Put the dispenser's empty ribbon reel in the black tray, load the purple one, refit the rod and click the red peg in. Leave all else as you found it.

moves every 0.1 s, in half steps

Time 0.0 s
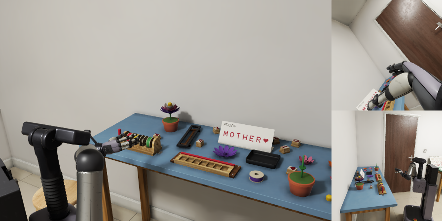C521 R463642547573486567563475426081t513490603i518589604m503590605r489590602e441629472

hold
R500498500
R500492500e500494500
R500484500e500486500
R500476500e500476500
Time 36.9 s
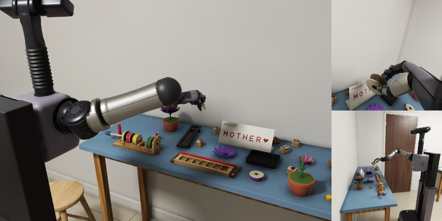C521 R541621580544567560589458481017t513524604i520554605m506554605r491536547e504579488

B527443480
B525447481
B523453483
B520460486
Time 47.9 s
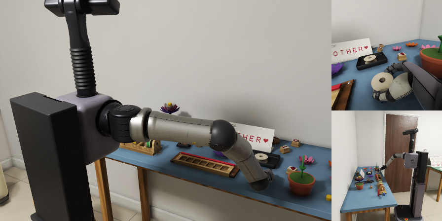C521 R590684530474557578595500532051t513508605i520572606m505572605r491534554e541604460

Rt501517498i500492499m500491498r500500498
Rr500500498
Rt500516498r500500498
Rm500491499r500500498
hold
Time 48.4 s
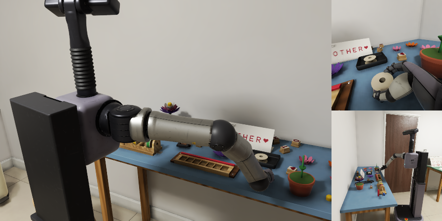C521 R590684530474557578595500532050t513508605i520571605m505571605r491534551e541604460

Rr500500498
R498486501
R498462501r500501498
R498438501496500499500
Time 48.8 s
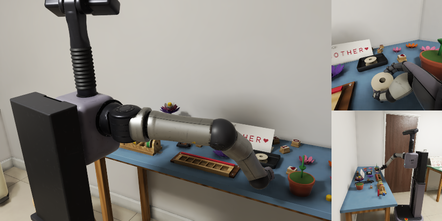C521 R590681530474557578595500532050t513508605i520571605m505571605r491535549e541603459

R497420503493498496500e486460447
R496410509484496490500r500501498
R496406517475494484500
R494404525466494479500
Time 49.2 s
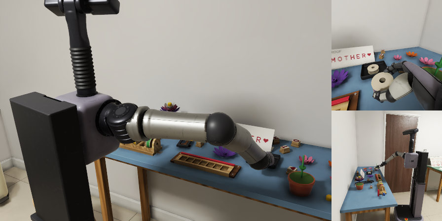C521 R589666531476567571594498534050t513508605i520571605m505571605r491536547e538595450

R493406529462494476500
R493404527461494476500
R494404525461494474500
R494404523461494474500
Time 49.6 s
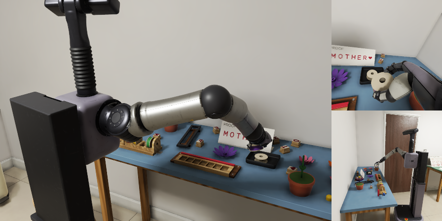C521 R588651536485584552592493539050t513508605i520571605m505571605r491536547e536576454

R494404523461494476500
R494406523461494476500
R492410525462496476500
R492424523468496480500
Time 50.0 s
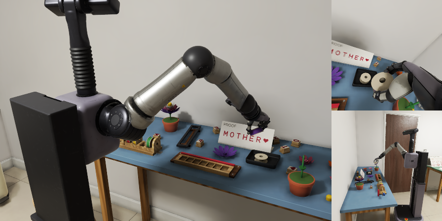C521 R588636539496595531589489544050t513508605i520571605m505571605r491536547e527553473

R494442517475496486500
R495460513482496489500
hold
hold
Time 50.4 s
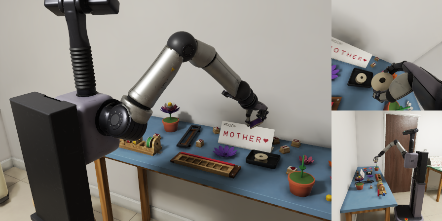C521 R588629540501598522588489547050t513508605i520571605m505571605r491536547e517545488

Rt502517498
hold
hold
hold
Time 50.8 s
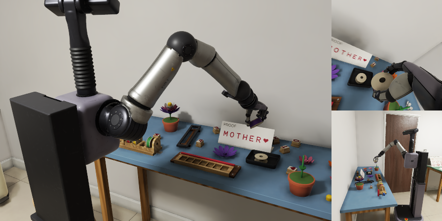C521 R588629540501598522588489547050t514508605i520571605m505571605r491536547e517544489

hold
R498498500 B499502501
B496509506
B491519512
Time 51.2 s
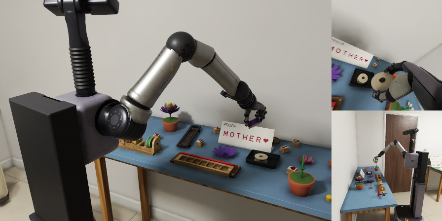C521 R585630543500598522587489548050t514508605i520571605m505571605r491536547e515544490

B486528518
B482537524
B478544529
B474550533
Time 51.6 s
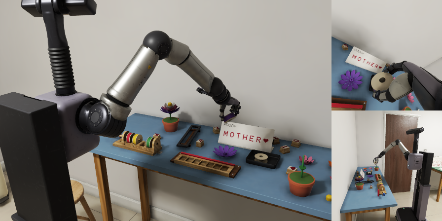C521 R561629559499598521583489554050t514508605i520571605m505571605r491536547e498544500

B472554536
B471557538
Rt500516498 B470559539
B470559538
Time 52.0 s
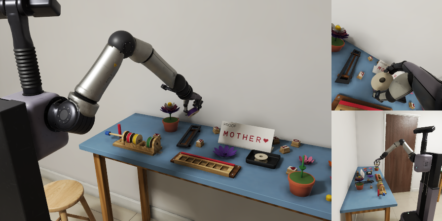C521 R524629580497598521576489564050t513508605i520571605m505571605r491536547e469544513

B471556537
B473552535
B476547531
B480541527
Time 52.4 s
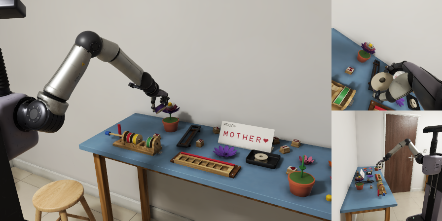C521 R489629594495598521569489571050t513508605i520571605m505571605r491536547e440545523

B484533522
B488524516
B492515510
hold
